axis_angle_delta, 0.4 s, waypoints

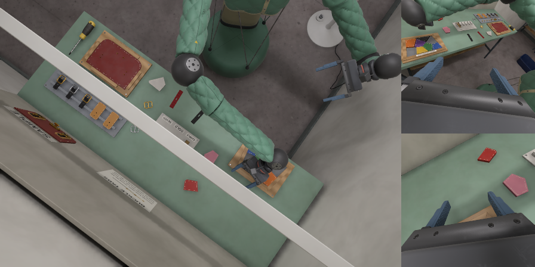R 1000 25 82, 51 -55 -66, -73 -68 0, 88. L 589 264 294, 26 -80 -54, -93 -35 7, 110. Base. Camera 908 -179 1259, -8 0 -100, -12 99 1

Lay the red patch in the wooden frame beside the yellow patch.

right position: 3.3 -9.1 0.1; rotation: 0.01 0.01 1.00 26.1
left position: 0.0 0.0 0.0; rotation: 0.97 -0.22 -0.07 0.1
base: 0.0 0.0 0.0
